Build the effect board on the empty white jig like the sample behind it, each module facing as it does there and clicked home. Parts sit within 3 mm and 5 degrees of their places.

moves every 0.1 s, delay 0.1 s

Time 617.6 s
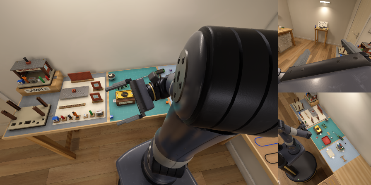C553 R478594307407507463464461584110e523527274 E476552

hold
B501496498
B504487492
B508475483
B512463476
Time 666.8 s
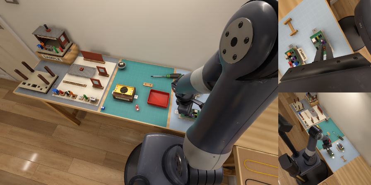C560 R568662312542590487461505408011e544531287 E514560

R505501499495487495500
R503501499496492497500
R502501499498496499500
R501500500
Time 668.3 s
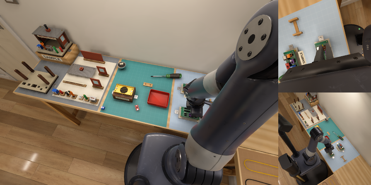C560 R579663310539592491478500403011e550530286 E514560

R503506500
R501505500
R500505499
R500504499
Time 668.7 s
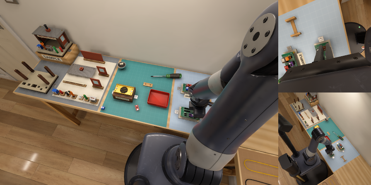C560 R581666310535593491478499402011e553531288 E514560

R502503499
R503502499
R505502499
R506503498500500499500
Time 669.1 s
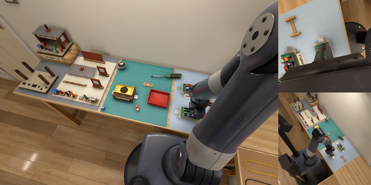C560 R581667310535593492478500402011e554532289 E514560

R504504498499500494500
R503505498497500489500
R502508499497500489500
R501512499498500491500
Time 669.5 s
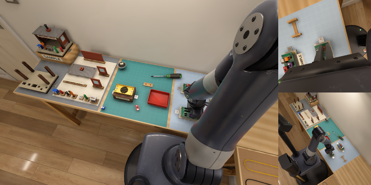C560 R581667310543590490478500402011e553532291 E514560

R501516499498500494500
R501520499499500498500
R501520499499500500500
R501513498499500499500
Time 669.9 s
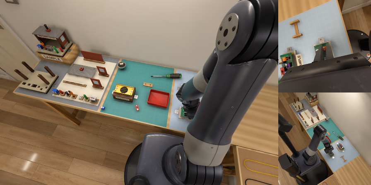C560 R580669311551585489478501402011e549536299 E514560

hold
R501509499
R501503499
R500497499
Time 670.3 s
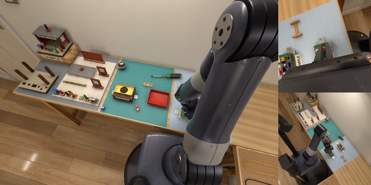C560 R580669311553584488479500402011e548537300 E514560

R500495498
hold
hold
hold
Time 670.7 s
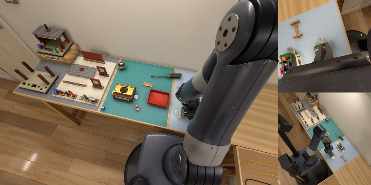C560 R580668310552585488478500402011e548535298 E514560

R501500500500500500510
R500500500500500500505
R500500500
hold
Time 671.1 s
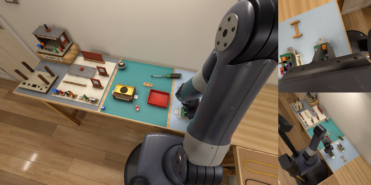C560 R580668310552585488478500402016e548536298 E514560

hold
hold
hold
hold
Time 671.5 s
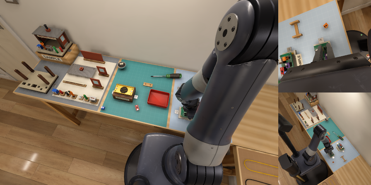C560 R580668310552585488478500402016e548536298 E514560

hold
hold
R499492500503499500500
R497484501505497499500
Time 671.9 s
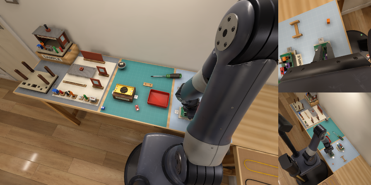C560 R580668310552585489479500402016e548536298 E514560

R491484503504490498500
R484489505502482498530
R477494506500476497500
R474496506499474497500
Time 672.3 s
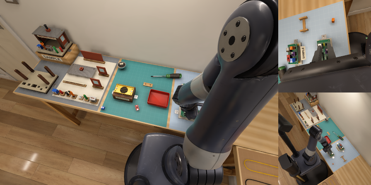C560 R575662312555584503498505400024e545531289 E514560

R472497506499472497500
R472498506499472497500
R471498507499473498500
R469499507499473498500
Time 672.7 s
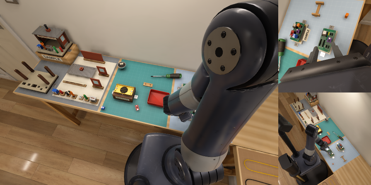C560 R563661315553581525539503408046e537530285 E514560

R468499506499472498500
R466500506500471498500
R464500507500472499500
R462500507500472500500
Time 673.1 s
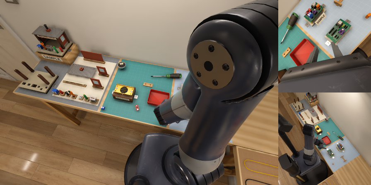C560 R548660318541580544574500432046e531530281 E514560

R461499507501472500500
R458499506501472500500
R455500506501472500500
R453500507502472501500
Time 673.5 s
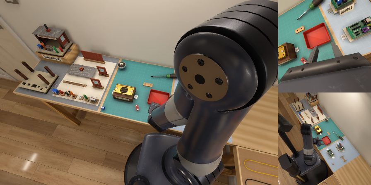C560 R530660322519579558595500468046e527530279 E514560

R450500507502472501500
R450501506502473501500
R453503505501475501500
R460505505500480500500
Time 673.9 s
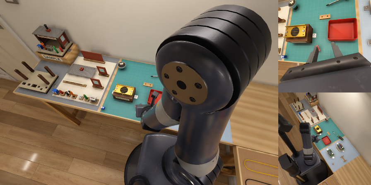C560 R509661324494578562600501509046e521531279 E514560

R472508503500486499500
R485509502499492499500
R495506501
hold
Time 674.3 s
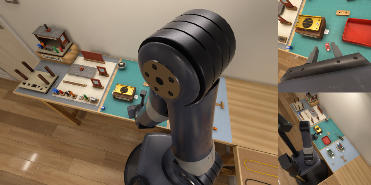C560 R498665326484579559596500527046e516534283 E514560

hold
hold
hold
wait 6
R502508503500499500500
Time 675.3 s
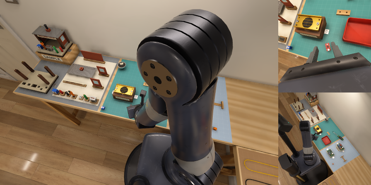C560 R498665326484579559596500527046e515534283 E514560

R504516507500499500490
R504521508
R503520506500500500484
R502515503
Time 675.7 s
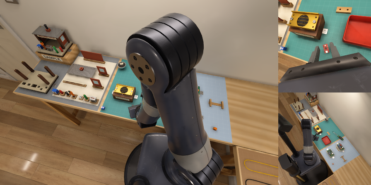C560 R499672328483579559596500528031e511540291 E514560

R501509501
hold
R501501499
hold
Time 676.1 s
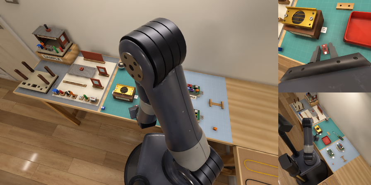C560 R499676329483579559596500528029e507544296 E514560

hold
hold
R501500500501500500471
hold
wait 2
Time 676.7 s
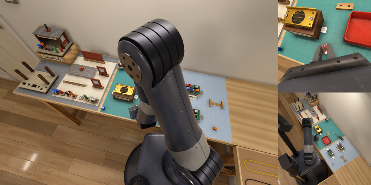C560 R499676329483579559596499528018e506545297 E514560

hold
hold
R501490500501500502500
R502480500503501503500
R510471500505505504500
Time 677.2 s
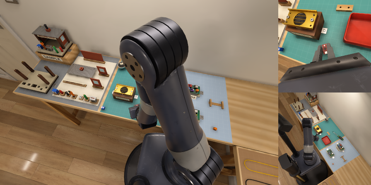C560 R499673329482578560596501528018e508544295 E514560

R519468500506510504500
R533476500505517501500
R543486499503524498500
R546494498502526497500
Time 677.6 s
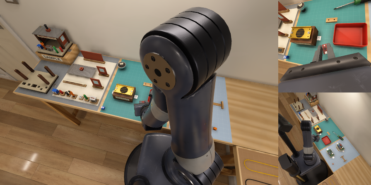C560 R509662329492572568600502509018e516535286 E514560

R546497498501527497500
R544499497500527497500
R542500496500527497500
R539501496500527497500
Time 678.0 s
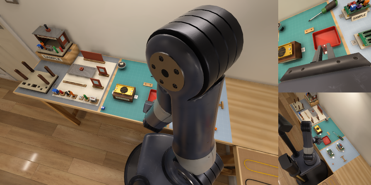C560 R526660328519571568597499475018e518534285 E514560

R537501496500527498500
R535500496500527499500
R533500495500527500500
R530501495500527501500
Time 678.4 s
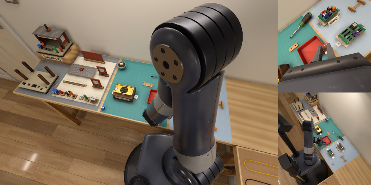C560 R544660326548570552576496435018e520535288 E514560

R529501495500527502500
R527500495500526503500
R525500495500526503500
R524501495501527504500
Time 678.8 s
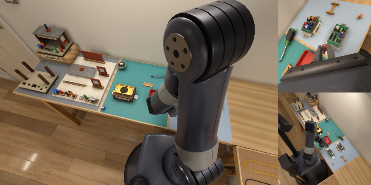C560 R555661324561572533549498413018e525535292 E514560

R523502495501527504500
R522502495501526504500
R521503495501525505500
R518503495500522504500
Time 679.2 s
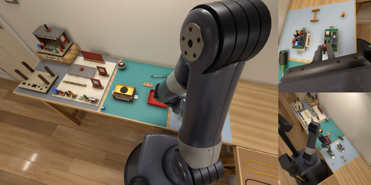C560 R565662322565576505505501400018e532536296 E514560

R514504496500519503500
R509505497500513502500
R506506498499507502500
R503504498499503501500
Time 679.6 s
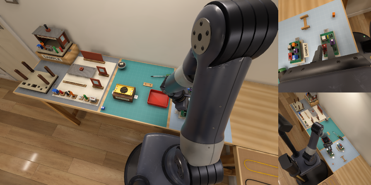C560 R570664320561579489481501402018e538537300 E514560

hold
hold
hold
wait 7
R499502500500501502500
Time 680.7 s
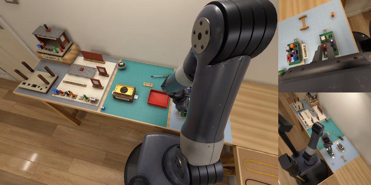C560 R571665320560579487479500402018e539538301 E514560

R499503500501501504500
R500504500501500504500
R501504499501500504500
R501504499
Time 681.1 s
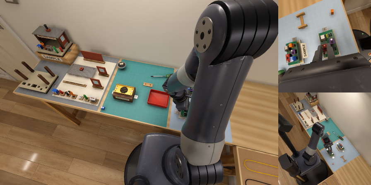C560 R570666320556582488478500402018e540537301 E514560

R501503499
R502503499
R504502499
R505502498
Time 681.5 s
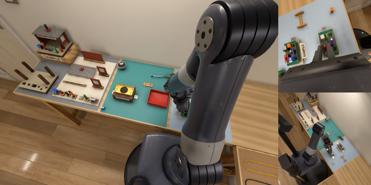C560 R571667320555583488478500402018e541538302 E514560

R505502498
R504503498499500498500
R503505499499500495500
R502507499499500495500
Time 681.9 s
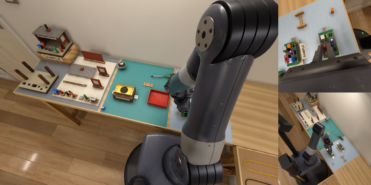C560 R571667320556582487478500402018e541538302 E514560

R501510499499500496500
R501513499
R501514499499500499500
R500515499
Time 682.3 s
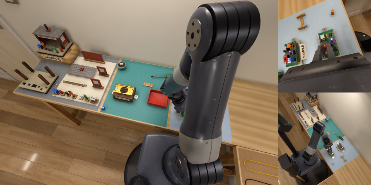C560 R571669320562578487478501402018e538541307 E514560

hold
hold
R500513499
R500507499
R500501499
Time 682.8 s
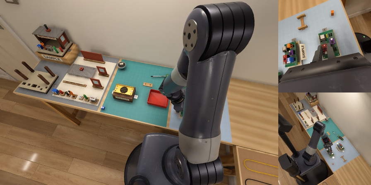C560 R571669320563576486478500402018e537542308 E514560

R500500499
R500499499
hold
hold
R500500499500500500510
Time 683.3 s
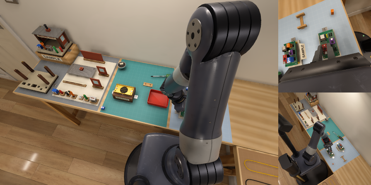C560 R571669320561578486478500402018e538541306 E514560

R500500499500500500505
hold
hold
hold
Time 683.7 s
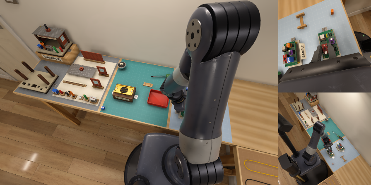C560 R571669320561578486478500402023e538541306 E514560

hold
R500491500503499501500
R497484501505497502500
R490484501503491503500
R482490502500484505519
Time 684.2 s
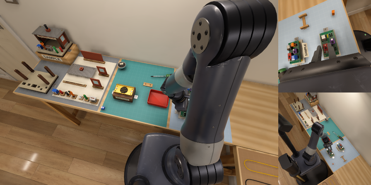C560 R569664320560580492482504402023e538537301 E514560

R475494503499478506500
R472496503498474507500
R470497503497473507500
R470498502497474506500
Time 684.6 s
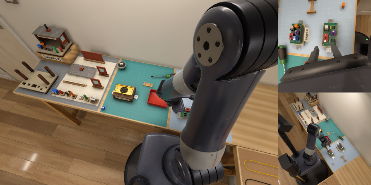C560 R558662322552585509516501401042e536532290 E514560

R469499502498474506500
R469499502498474506500
R468499503498473505500
R468500502498473504500
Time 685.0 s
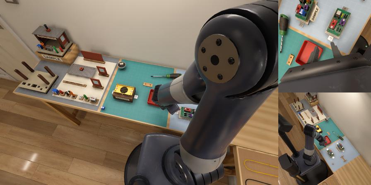C560 R545661323538590523553500415042e534530282 E514560

R467500502499473504500
R467500502499473505500
R467500501499473504500
R466499501499473504500
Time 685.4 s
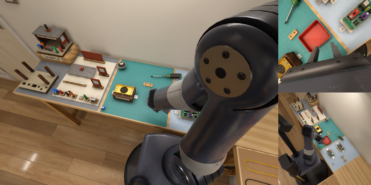C560 R530661324520592533582503443042e533528278 E514560

R466499501500473504500
R465499501501473503500
R464500500501473503500
R464500500501473503500
